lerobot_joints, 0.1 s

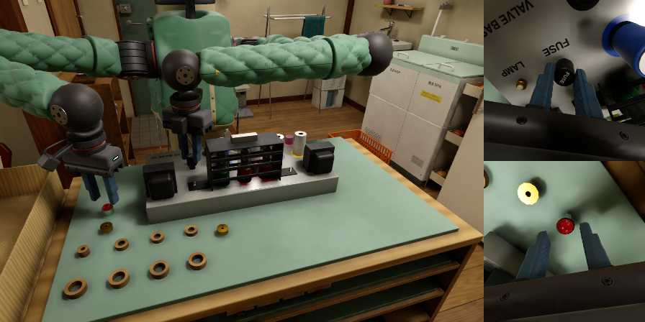R joints 116 55 -116 113 -79 80 -96, 716 -292 61, 1 0 -100, -50 -87 -1, 38. L joints 101 22 -91 110 99 -89 -131, 648 -89 100, 0 0 -100, 63 78 0, 24. Torso joints 489. Base. Camera 1303 -129 470, -83 22 -51, 25 97 0
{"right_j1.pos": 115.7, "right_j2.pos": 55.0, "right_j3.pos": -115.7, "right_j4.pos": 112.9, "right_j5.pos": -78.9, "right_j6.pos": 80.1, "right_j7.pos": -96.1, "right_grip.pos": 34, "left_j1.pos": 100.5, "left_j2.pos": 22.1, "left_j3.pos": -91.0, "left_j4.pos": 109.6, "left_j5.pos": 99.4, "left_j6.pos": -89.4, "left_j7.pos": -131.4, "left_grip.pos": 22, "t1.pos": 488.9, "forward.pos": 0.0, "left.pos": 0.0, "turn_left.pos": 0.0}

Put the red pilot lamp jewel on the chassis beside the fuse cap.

{"right_j1.pos": 115.6, "right_j2.pos": 55.0, "right_j3.pos": -115.7, "right_j4.pos": 112.9, "right_j5.pos": -79.0, "right_j6.pos": 80.0, "right_j7.pos": -96.1, "right_grip.pos": 34, "left_j1.pos": 99.6, "left_j2.pos": 22.1, "left_j3.pos": -89.9, "left_j4.pos": 109.6, "left_j5.pos": 98.8, "left_j6.pos": -90.3, "left_j7.pos": -150.8, "left_grip.pos": 14, "t1.pos": 489.8, "forward.pos": 0.0, "left.pos": 0.1, "turn_left.pos": 0.0}
